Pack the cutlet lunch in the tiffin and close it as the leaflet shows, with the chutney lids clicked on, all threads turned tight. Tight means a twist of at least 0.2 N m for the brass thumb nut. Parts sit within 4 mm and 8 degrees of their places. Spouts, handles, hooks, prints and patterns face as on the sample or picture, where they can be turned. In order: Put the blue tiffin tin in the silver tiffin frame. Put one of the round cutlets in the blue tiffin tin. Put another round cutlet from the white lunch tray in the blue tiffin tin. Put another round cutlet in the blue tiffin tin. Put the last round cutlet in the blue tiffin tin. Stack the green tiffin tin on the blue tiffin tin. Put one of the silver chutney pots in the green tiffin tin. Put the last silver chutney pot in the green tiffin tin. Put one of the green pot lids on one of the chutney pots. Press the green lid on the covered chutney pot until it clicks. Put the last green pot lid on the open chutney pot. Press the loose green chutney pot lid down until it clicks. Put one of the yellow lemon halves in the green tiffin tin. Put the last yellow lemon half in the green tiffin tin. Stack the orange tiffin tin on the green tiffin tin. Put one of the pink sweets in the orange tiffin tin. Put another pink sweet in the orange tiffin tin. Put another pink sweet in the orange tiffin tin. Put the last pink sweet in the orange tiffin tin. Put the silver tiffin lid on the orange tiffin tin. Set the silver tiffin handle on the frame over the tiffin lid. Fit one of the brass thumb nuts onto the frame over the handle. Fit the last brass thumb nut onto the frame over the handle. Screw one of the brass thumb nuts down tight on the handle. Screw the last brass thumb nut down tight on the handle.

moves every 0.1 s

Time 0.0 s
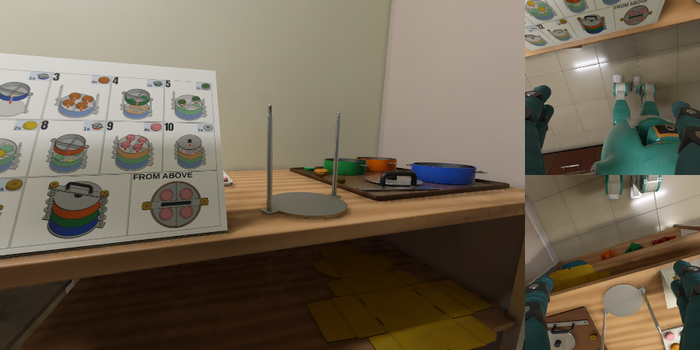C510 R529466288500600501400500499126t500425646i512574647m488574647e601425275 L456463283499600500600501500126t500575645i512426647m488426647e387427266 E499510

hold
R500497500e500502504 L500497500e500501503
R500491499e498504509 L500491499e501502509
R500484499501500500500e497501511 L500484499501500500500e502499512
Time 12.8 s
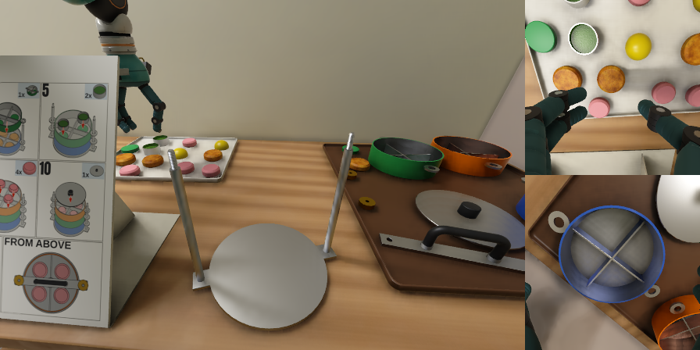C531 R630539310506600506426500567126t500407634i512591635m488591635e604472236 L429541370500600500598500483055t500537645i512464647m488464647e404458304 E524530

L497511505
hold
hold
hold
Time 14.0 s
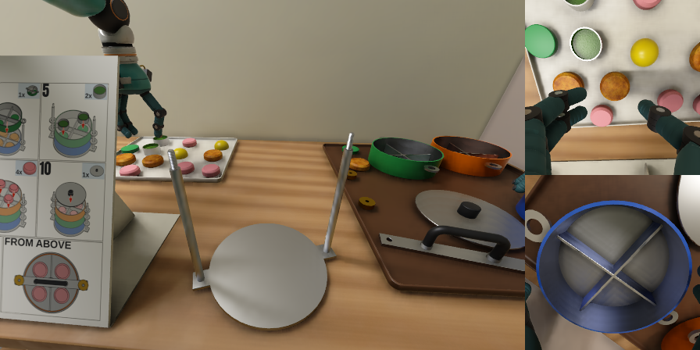C531 R631554310506600506426500568126t500407634i512591635m488591635e601480238 L428544372500600500599500483055t500537645i512464647m488464647e405460305 E524530

R500507500
hold
R500500500
Rt500507504i500497503m500497503
Rt500507505i500496504m500496504
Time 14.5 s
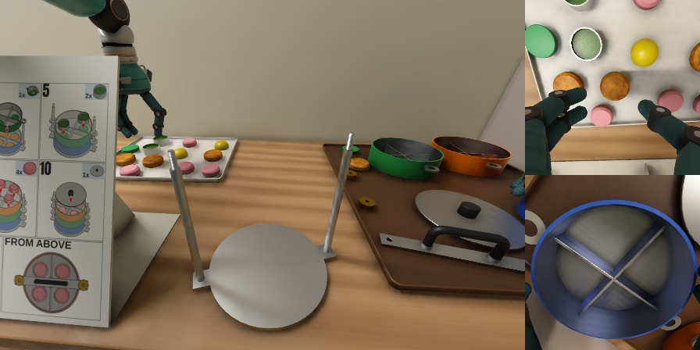C531 R631555310506600506426500568126t500408635i512591635m488591635e600481238 L428544372500600500599500483055t500537645i512464647m488464647e405460305 E524530

hold
Rt500504503i500494504m500494504
Rt500505503i500493504m500493504
Rt500505503i500494504m500494504
Ri500497502m500496502
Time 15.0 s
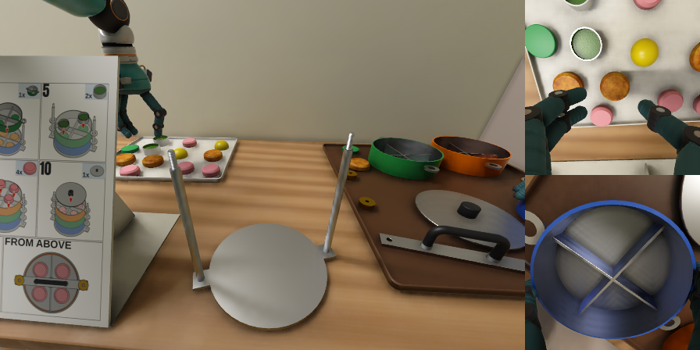C531 R631555310506600507426500568126t500415639i512585640m488585640e600481238 L428544372500600500599500483055t500537645i512464647m488464647e405460305 E524530

Rt500515506i500490504m500489504
Rt500525509i500481507m500481507
Rt500529510i500479508m500479508
Rt500527509
hold
hold
Rm500479508
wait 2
R500492500500497501500
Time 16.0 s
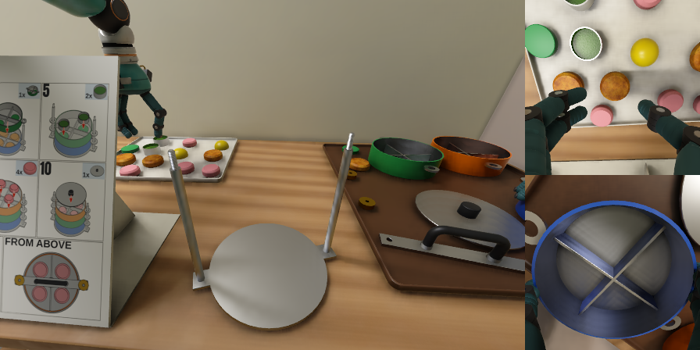C531 R631554310506600506426500567126t500418641i512583641m488584640e600481239 L428544372500600500599500483055t500537645i512464647m488464647e405460305 E524530

R500481500500495501500
R501468501500492500500
R500460500500489500500
R496453500499487500500e508471494
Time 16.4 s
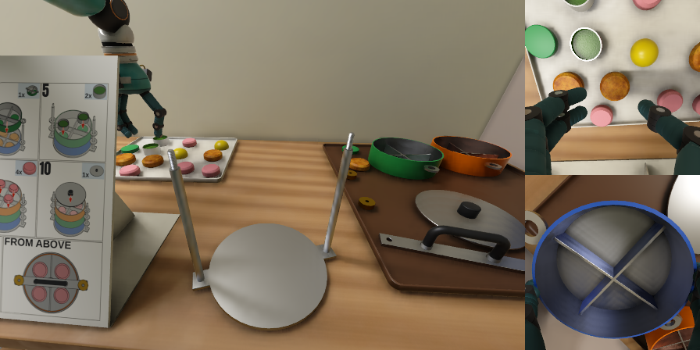C531 R631540310505600507417500556126t500418641i512583641m488584640e604475236 L428544372500600500599500483055t500537645i512464647m488464647e405460305 E524530

R491450499499485500500e507469493
R480453498499483501500e509472490
R468459496499482501500e510476487
R458472495499483500500e509482488
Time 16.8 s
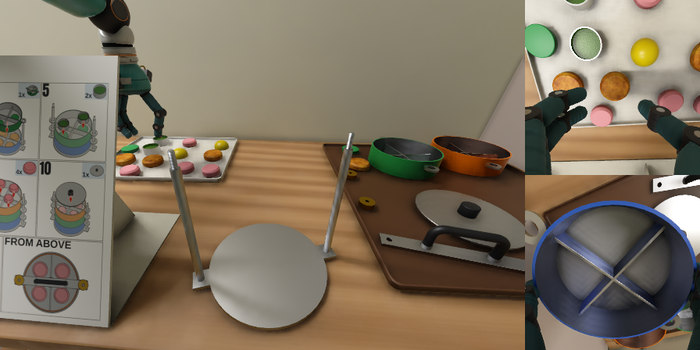C531 R620522309503600507406501533126t500418641i512583641m488584640e608463232 L428544372500600500599500483055t500537645i512464647m488464647e405460305 E524530

R453478495499484500500e506484490
R449485493499485501500e503488494
R448488494499485501500
R449487494500485501500
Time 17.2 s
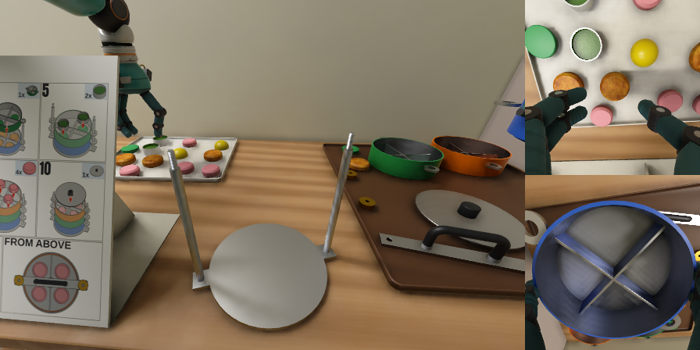C531 R598515307502600507401501511126t500418641i512583641m488584640e609457228 L428544372500600501599500483055t500537645i512464647m488464647e405460305 E524530

R448488494499485501500
R448487494500486501500
R448487494500486501500e491490508
R448488494499485501500e489490511
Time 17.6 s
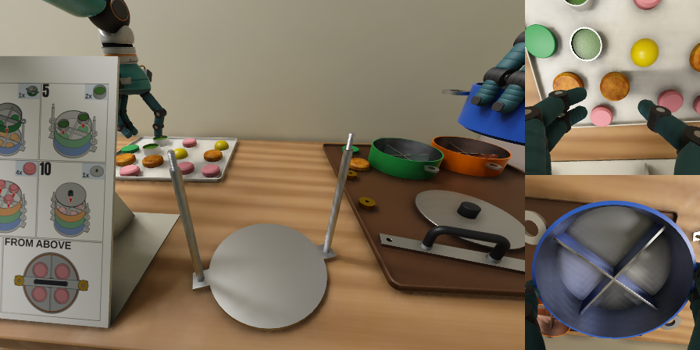C531 R576510304500600507401501489126t500418641i512583641m488584640e607454231 L428544372500600500599500483055t500537645i512464647m488464647e405461305 E524530

R448487495500485500500e487491513
R448489494500485500500e486494515
R449486494500486501500e483492515
R449487493500486501500
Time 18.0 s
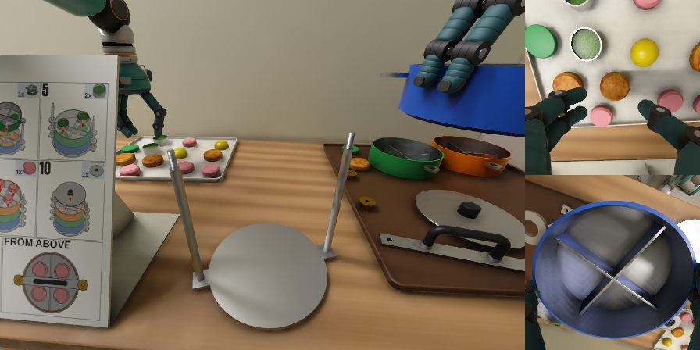C531 R554505301499600506405501468126t500418641i512583641m488584640e601451237 L428544372500600500599500483055t500537645i512464647m488464647e405460305 E524530

R449487494500485501500
R447488494500485501500
R448488494500485500500
R449487494500485500500e471490518
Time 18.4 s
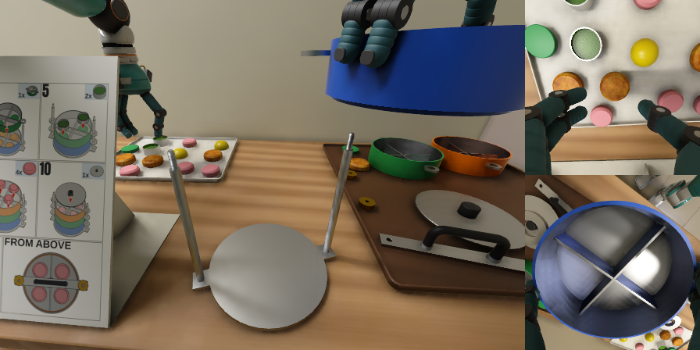C531 R531500298497600506415501447126t500418641i512583641m488584640e591448245 L428544372500600500599500483055t500537645i512464647m488464647e405460305 E524530

R449488494500485501500e469490517
R448489494501485501500
R449492494501484501500
R454505494501483500500
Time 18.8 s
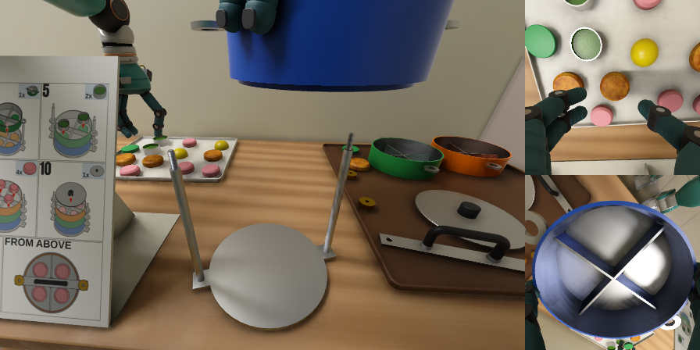C531 R509496296495600506430501428126t500418641i512583641m488584640e577445252 L428544372500600500599500483055t500537645i512464647m488464647e405460305 E524530

R462516495501483500500
R478521497501486501500
R492520499500491501500
R499512500t500525508m500478508
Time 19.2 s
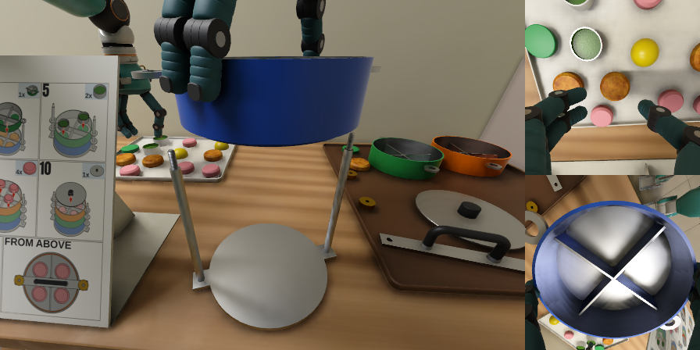C531 R500505295494600506444501417126t500418641i512583641m488584640e570450256 L428544372500600500599500483055t500537645i512464647m488464647e405460305 E524530

R500504500500499500500
hold
hold
R501506498
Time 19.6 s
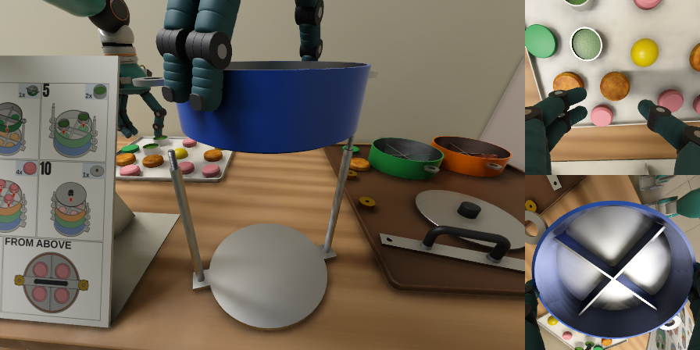C531 R501505295494600506444502417126t500418640i512583641m488583640e570451256 L428544372500600500599500483055t500537645i512464647m488464647e405460305 E524530

R502514497e504504499
R502519497e504507500
R501520498e502509501
R500519499
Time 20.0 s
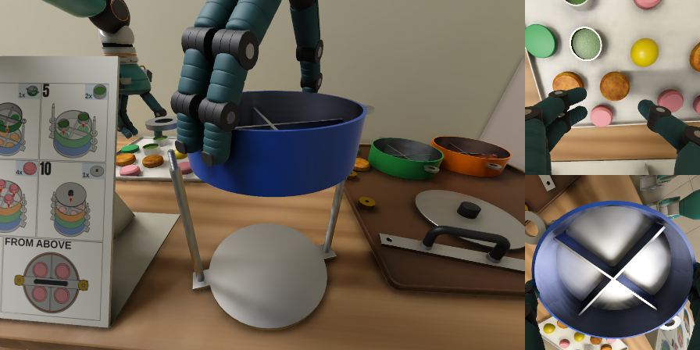C531 R501514294494600506444501417126t500418640i512583641m488583640e571454256 L428544372500600500599500483055t500537645i512464647m488464647e405460305 E524530

R499514500
R500508500
hold
hold
hold
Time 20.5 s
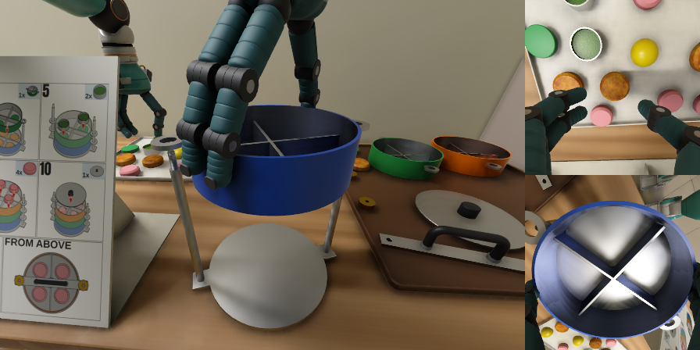C531 R501517294494600506444502417126t500418640i512583641m488583640e572456257 L428544372500600500599500483055t500537645i512464647m488464647e405460305 E524530

R500501500
R500503501
R500504500
R500504500
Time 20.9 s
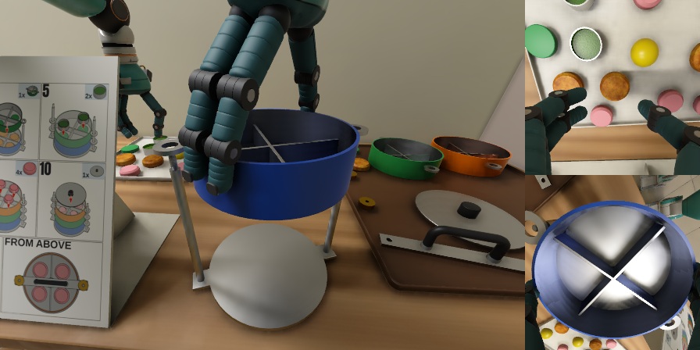C531 R501518294494600506444502417126t500418640i512583641m488583640e572457257 L428544372500600500599500483055t500537645i512464647m488464647e405460305 E524530

R500505500
R500505500
R500505500
R500505500
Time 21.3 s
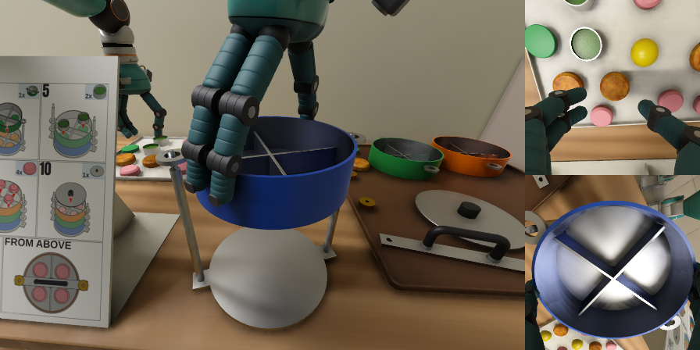C531 R501520294494600506444502417126t500418640i512583641m488583640e572458257 L428544372500600500599500483055t500537645i512464647m488464647e405460305 E524530

R500505500
R500505500
R500505499
R499505499
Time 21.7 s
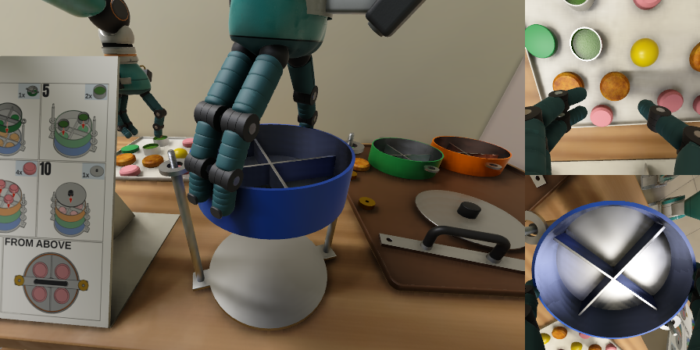C531 R501523294494600506444502417126t500418640i512583641m488583640e572460257 L428544372500600500599500483055t500537645i512464647m488464647e405460305 E524530

R499503500
R500501500
hold
hold
hold
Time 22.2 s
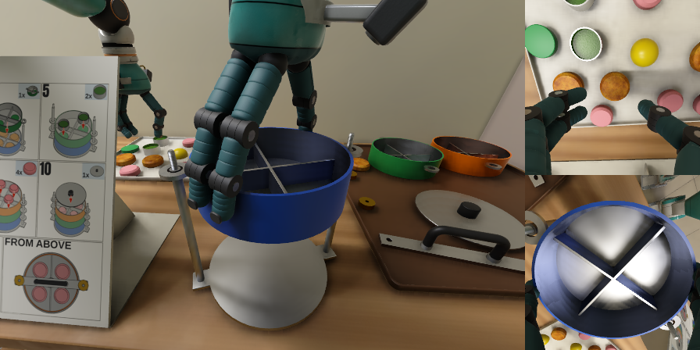C531 R501524294494600506444502417126t500418640i512583641m488583640e572460257 L428544372500600500599500483055t500537645i512464647m488464647e405460305 E524530

R500510500
R500522500
R500531500
R500534500e498517501
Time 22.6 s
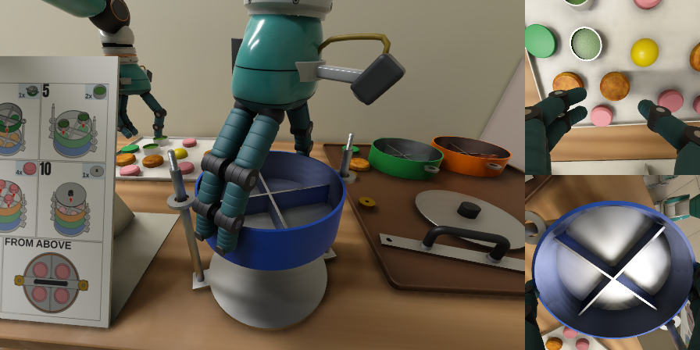C531 R501534294494600506444501417126t500418640i512583641m488583640e571465257 L428544372500600500599500483055t500537645i512464647m488464647e405460305 E524530

R500535500e498517501
R500535500e497519501
R500534499e497520500
R500529500500499500500e497517500
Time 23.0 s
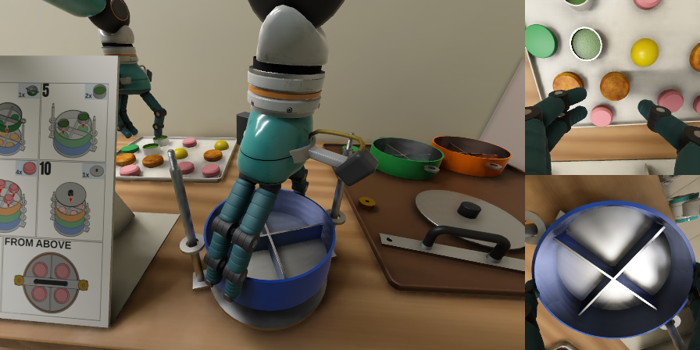C531 R501549294494600506444501417126t500418640i512583641m488583640e570473258 L428544372500600500599500483055t500537645i512464647m488464647e405460305 E524530

R500520500e498512500
R500513499500500500500e499507500
R500504500
R500501500t500519507i500485506m500483507
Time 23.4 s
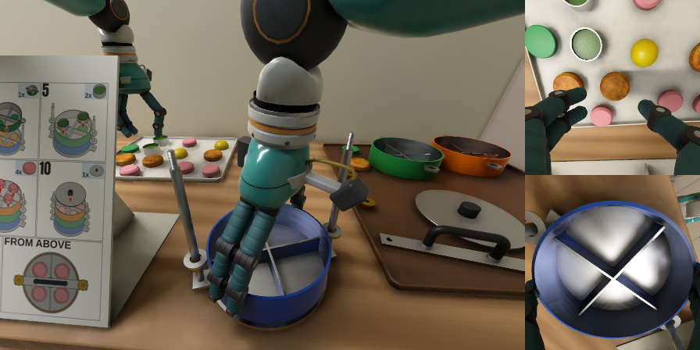C531 R501554294494600506444501417126t500417640i512583641m488583640e569477258 L428544372500600500599500483055t500537645i512464647m488464647e405460305 E524530

Rt500506503i500495502m500494503
Rt500499500i500501500m500501500
Rt500498499i500502499m500502499
Rt500498498i500503497m500503497
Rt500498498i500504497m500504497
Rt500498498
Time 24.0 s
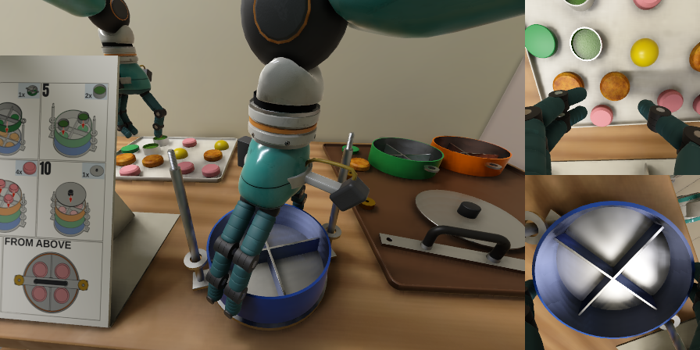C531 R501553294494600506444501417126t500414638i512586638m488586638e569477258 L428544372500600500599500483055t500537645i512464647m488464647e405460305 E524530

Rt500496497i500502499m500501499
Rt500497498
Rm500501500
Ri500501500
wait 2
R500490500500502500500 L502502498
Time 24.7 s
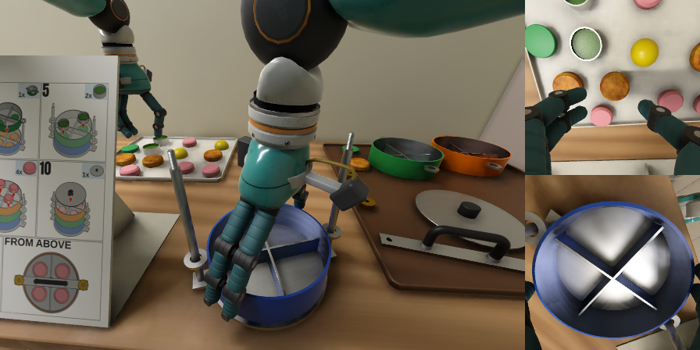C531 R501553294494600506444501417126t500410635i512589637m488589637e569477258 L428544372500600500599500483055t500537645i512464647m488464647e405460305 E524530

R500478500500504500500 L503505496
R500467501500506500500 L502508497
R500461500499507500500 L501509499
R500454500499508500500 L501506500
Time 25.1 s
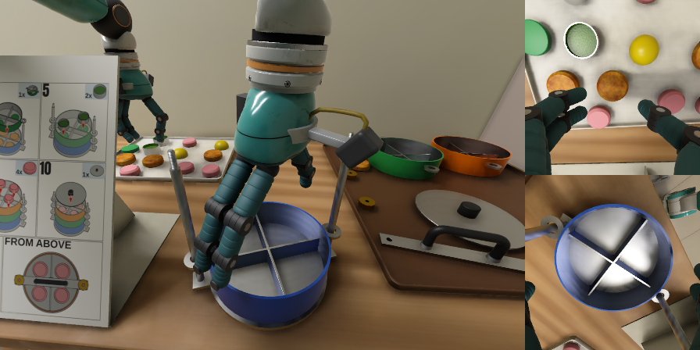C531 R501541294494600506438501422126t500410635i512589637m488589637e571470258 L429547371500600500599500483055t500537645i512464647m488464647e405461305 E524530

R500449501499509500500
R500447501498509500500e499468498
R502447500498509500500e500467497
R511450498499511500500
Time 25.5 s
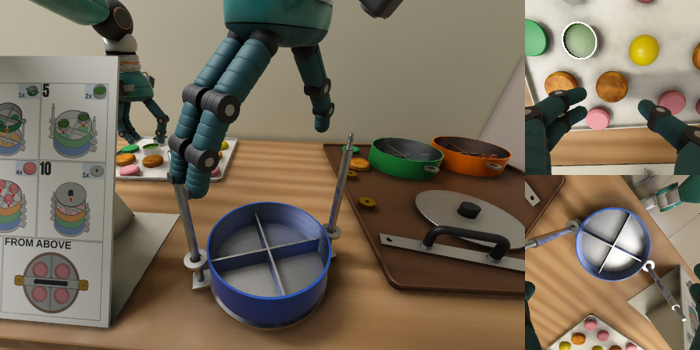C531 R501518294495600505428500431126t500410635i512589637m488589637e571456257 L429547371500600500599500483055t500537645i512464647m488464647e405462305 E524530

R522459495499513499500t500502502i500494504m500494504
R536475492499513499500t500509507i500486509m500487509 L500499500
R546494489498512500500t500510507i500486508m500487508
R551507487498511500500t500511507i500486506m500486506e543503477
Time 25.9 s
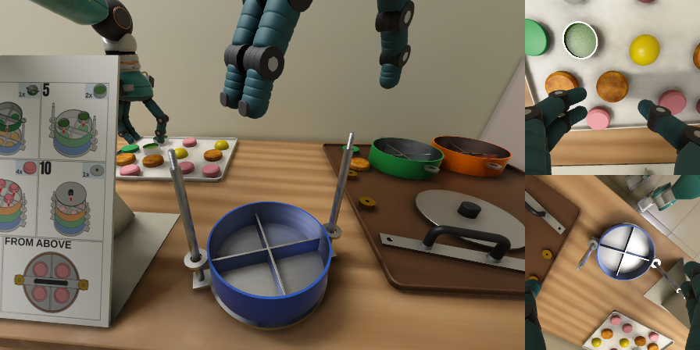C531 R516507291496600504416499445126t500416641i512579644m488580644e583451251 L429547371500600500599500483055t500537645i512464647m488464647e405461305 E524530

R551512487499509500500t500511505i500487503m500485503e540504474
R550515488499509500500t500510503i500490501e538506472 L500500500
R550515488499509499500t500508501i500487500m500487500
R551516488498509499500t500506500i500488500m500488500
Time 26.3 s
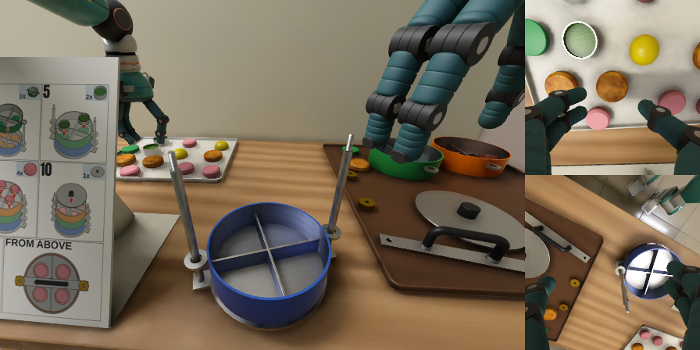C531 R538513285497600503409499458119t500429645i512565647m488564647e600453239 L429548371500600500599500483055t500537645i512464647m488464647e405462305 E524530

R550515488499509499500t500507500i500488500m500488500
R550515488499509500500t500510500i500488500m500488500
R550515487499509500500t500511500i500488500m500488500
R550515488499509499500t500510500i500488500m500488500e522502466
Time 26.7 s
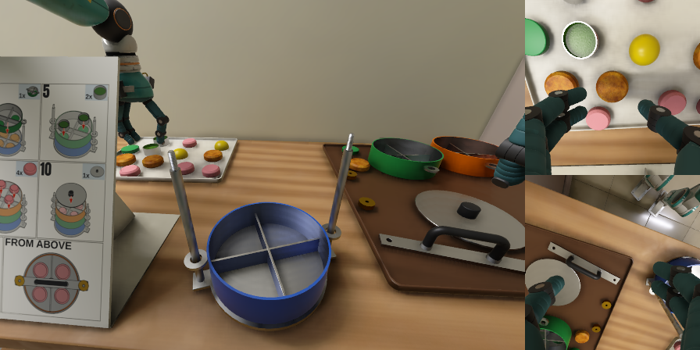C531 R559519280497600502404498471093t500439646i512550647m488549647e612457224 L429548371500600500599500483055t500537645i512464647m488464647e405462305 E524530

R549514488499509499500t500509500i500488500m500488500
R549514488499509499500t500509500i500495500m500495500
R550515488499510499500t500510500i500495500m500495500
R550515488499510499500t500510500i500496500m500497500
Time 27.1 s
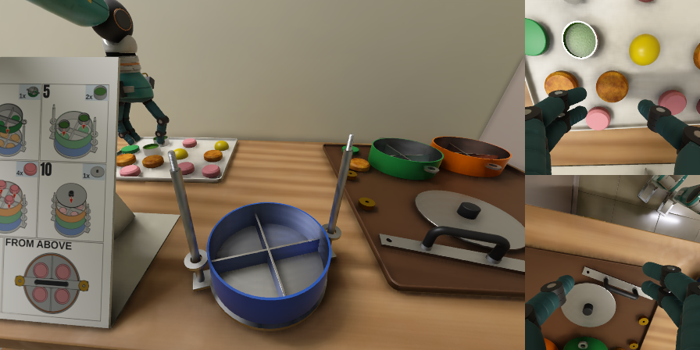C531 R578525275498600501402499482075t500449646i512540647m488540647e620459210 L429548371500600500599500483055t500537645i512464647m488464647e405462305 E524530

R550515488500509499500t500510500
R550515488500509499500t500501500i500498500m500498500
R550515488499509499500t500509499i500491499m500490499e506500477
R548516488499509499500t500501500i500499500m500499500e505500481
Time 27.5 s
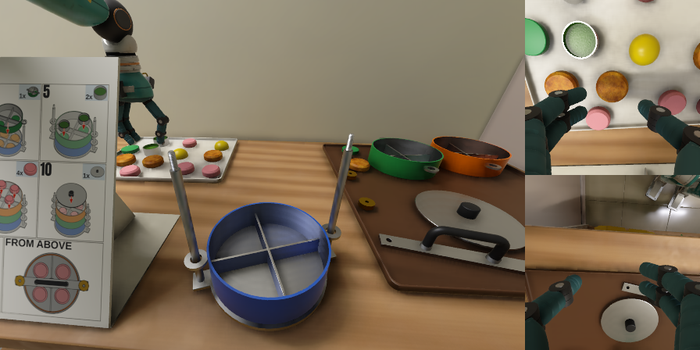C531 R603532269499600500400499498061t500458646i512536646m488536647e623460198 L429548371500600500599500483055t500537645i512464647m488464647e405462305 E524530

R544517489500509499500t500512499i500492499m500492499e504503484
R532517492500507500500t500501500i500504500m500504500
R519514496500505499500
R508510498
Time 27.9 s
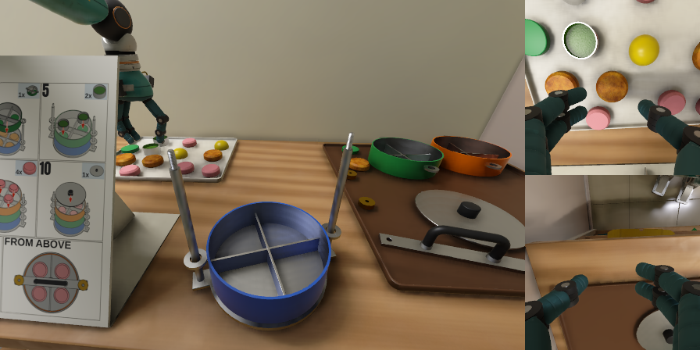C531 R617539266500600500400500509054t500464645i512534646m488534646e624461194 L429547371500600501599500483055t500537645i512464647m488464647e405461305 E524530

R501504500500501500500
hold
R500499500
hold
R500500500
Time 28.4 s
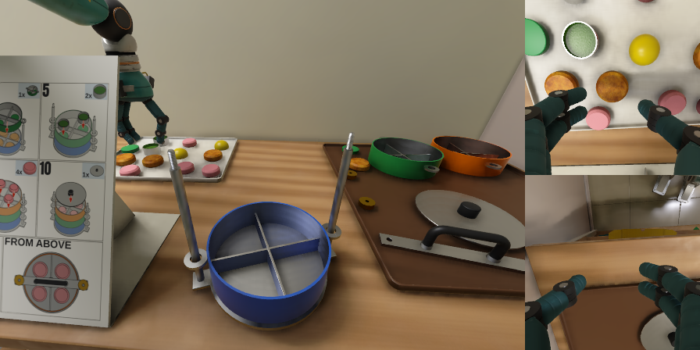C531 R617540266500600500400500510057t500462645i512537646m488536646e624462193 L429547371500600500599500483055t500537645i512464647m488464647e405462305 E524530

L500504500
L500511500
L500517500
L500519501
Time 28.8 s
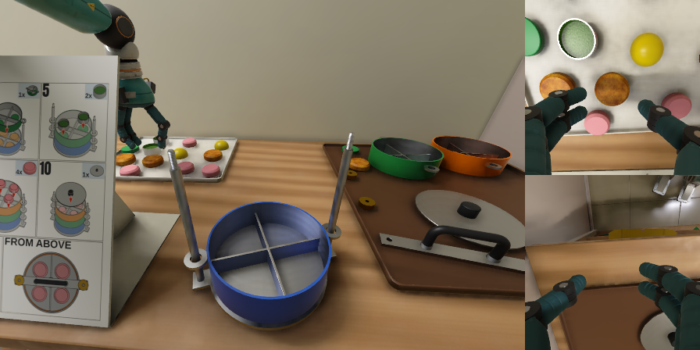C531 R617540266500600500400500510057t500462645i512537646m488536646e624462193 L429552371500600500599500483055t500537645i512464647m488464647e406464305 E524530

L500519500
L500517500
L499515500
L500513500
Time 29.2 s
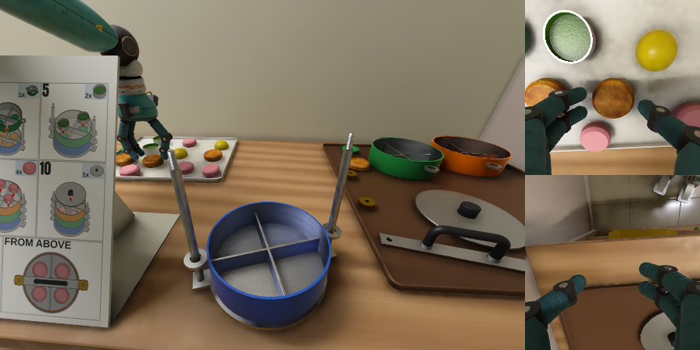C531 R617540266500600500400500510057t500462645i512537646m488536646e624462193 L429559371500600500599500483055t500537645i512464647m488464647e408468306 E524530

L501509500
hold
hold
L500500500t500496500i500504500m500504500
Lt500495500i500505500m500505500
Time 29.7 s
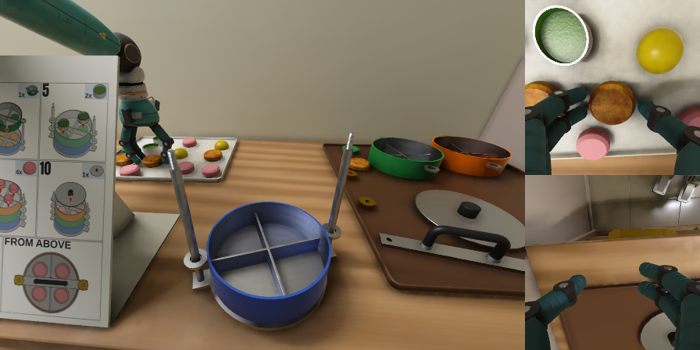C531 R617540266500600500400500510057t500462645i512537646m488536646e624462193 L429561371500600500599500483055t500537645i512464647m488464647e408470306 E524530

Li500505500m500505500
Lt500495500i500505500m500505500
Lt500495500i500505500m500505500
Lt500500501i500501500m500501500
Lt500497499i500503499m500503499
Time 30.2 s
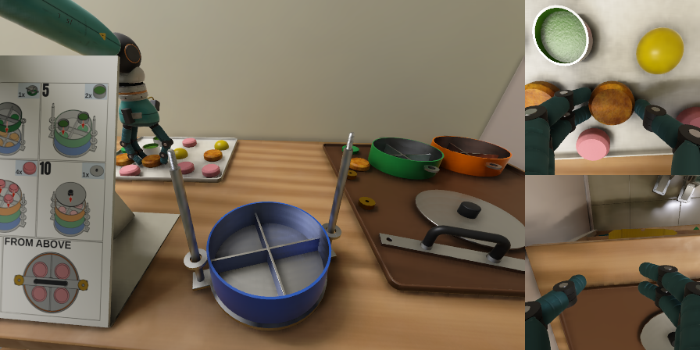C531 R617540266500600500400500510057t500462645i512537646m488536646e624462193 L429561371500600500599500483045t500532646i512469647m488470647e408470306 E524530

Lt500493498i500505498m500505498
Lt500490497i500507498m500507498
Lt500491498i500506499m500506499
Lt500491498i500507499m500506499
